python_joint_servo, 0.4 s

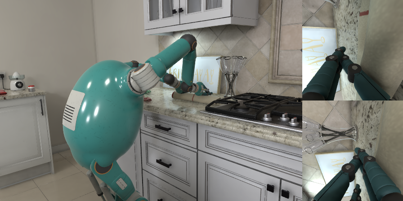R joints 143 31 -146 104 -165 60 154, 692 -78 985, 97 8 -23, -23 -3 -97, 0, tips 0 19 145, 12 13 156, -12 11 156. L joints 109 49 -89 102 -149 73 -82, 673 82 952, 85 5 -52, -52 -2 -85, 0, tips 0 -27 140, 12 -26 158, -12 -20 157. Torso joints 421. Base. Camera -585 -1148 1242, 58 79 -19, 80 -60 -3
right.servo_j([2.498, 0.533, -2.543, 1.811, -2.872, 1.044, 2.688])
right.gripper.move(0.000)
right.move_thumb(0.000, 0.019, 0.145)
right.move_index(0.012, 0.013, 0.156)
right.move_middle(-0.012, 0.011, 0.156)
left.servo_j([1.908, 0.848, -1.562, 1.781, -2.596, 1.278, -1.433])
left.gripper.move(0.000)
left.move_thumb(0.000, -0.027, 0.140)
left.move_index(0.012, -0.026, 0.158)
left.move_middle(-0.012, -0.020, 0.157)
torso.move(0.421)
base.move(0.000, 0.000, 0.000)

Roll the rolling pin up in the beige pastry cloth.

right.servo_j([2.450, 0.512, -2.546, 1.672, -2.880, 0.960, 2.677])
right.move_thumb(0.000, 0.035, 0.135)
right.move_index(0.012, -0.003, 0.152)
right.move_middle(-0.012, -0.015, 0.147)
left.servo_j([1.904, 0.817, -1.561, 1.648, -2.585, 1.190, -1.489])
left.move_thumb(0.000, -0.052, 0.117)
left.move_index(0.012, -0.016, 0.156)
left.move_middle(-0.012, -0.008, 0.155)
